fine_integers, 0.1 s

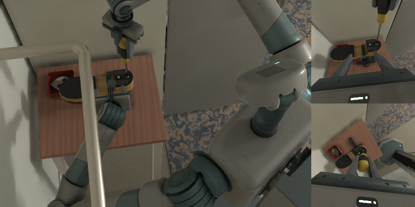R 595 13 345, 0 0 -100, -97 -24 0, 31. L 577 112 217, 61 -41 -68, -56 -83 0, 84. Base. Camera -95 530 1586, 34 -33 -88, -68 -73 1
59533,1284,34519,-24675,19377,14,3105,57665,11171,21737,25606,-7886,11249,8409,0,0,0

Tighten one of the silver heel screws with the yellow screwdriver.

59499,1238,34820,-28896,12053,78,0,57647,11152,21761,25605,-7889,11257,8409,0,-7,-2
